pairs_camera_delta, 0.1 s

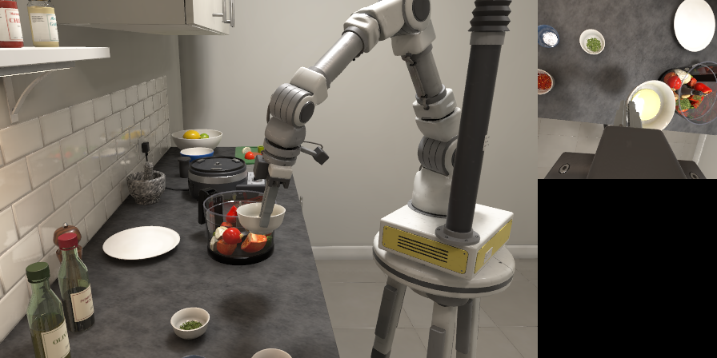R -10 81 850, -21 86 46, -15 -49 86, 3. Camera 526, 0 -95 -30

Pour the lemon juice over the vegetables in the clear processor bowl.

position x=-31 y=-33 z=+31 rotation rx=-6.1 ry=+1.2 rz=-0.5 grip=-3
